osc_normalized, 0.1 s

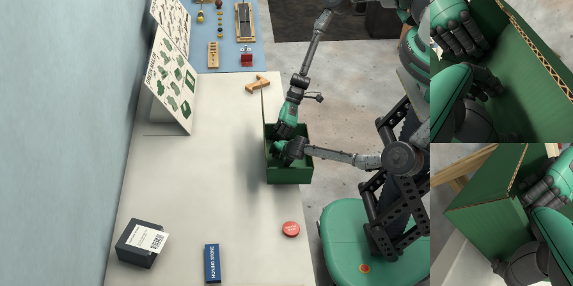R 450 -118 823, 45 1 -89, 2 100 2, 6, tips 13 36 122, 21 57 123, 4 57 124, -13 60 120, -27 60 109. L 461 32 818, 27 -2 -96, 3 100 -2, 59, tips 13 -11 124, 20 -83 124, 4 -87 125, -12 -87 122, -28 -89 109. Base. Camera 661 1237 2085, 2 -72 -69, -100 0 -4

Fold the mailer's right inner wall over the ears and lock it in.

[0.007, -0.002, 0.017, -0.003, -0.092, 0.005, 1.00, 0.000, 0.000, 0.000, 0.000, 0.000, 0.000, 0.000, 0.000, 0.000, 0.000, 0.000, 0.000, 0.000, 0.000, 0.000, 0.000, 0.000, 0.000, 0.000, 0.000, 0.000, -0.32, 0.000, 0.000, 0.000, 0.000, 0.000, 0.000, 0.000, 0.000, 0.000, 0.000, 0.000, 0.000, 0.000, 0.000, 0.000, 0.000, 0.000, 0.000]
